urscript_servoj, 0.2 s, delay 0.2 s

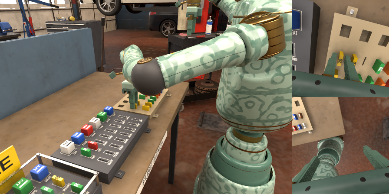R joints 141 61 -101 132 -98 119 -150, 331 -242 300, 0 0 -100, 0 -100 0, 110. L joints 80 39 -83 102 109 -107 96, 486 176 41, 0 0 -100, 0 -100 0, 20. Torso joints 289. Base. Camera 172 838 427, 33 -84 -43, -93 -36 -1
servoj([2.4696, 1.0686, -1.7648, 2.3011, -1.7065, 2.0694, -2.6124]) # right
rq_move(0) # right
servoj([1.4016, 0.6812, -1.4451, 1.7722, 1.8987, -1.8687, 1.6771]) # left
rq_move(209) # left
set_torso([0.289])
set_base([0.000, 0.000, 0.0000])

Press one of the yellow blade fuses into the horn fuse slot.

servoj([1.4029, 0.6804, -1.4450, 1.7702, 1.9006, -1.8696, 1.6763]) # left
rq_move(248) # left
set_base([0.000, 0.000, -0.0002])
